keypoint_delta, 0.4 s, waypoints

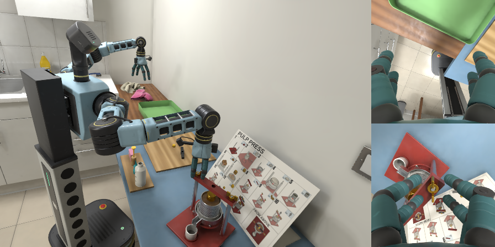R 94 494 609, -1 100 -1, 10 1 99, 31, tips 19 -24 131, 19 24 131, -19 24 131, -19 -24 131. L -273 376 1425, 0 100 0, 75 0 -66, 112, tips 19 66 131, 19 -66 131, -19 -66 131, -19 66 131. Base. Camera 1508, 4 45 89, 100 -10 0

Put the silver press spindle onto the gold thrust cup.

R511466549515501501487501500t500499500i500501500m500501500r500500500 L500500500500500500500500500 B500500500
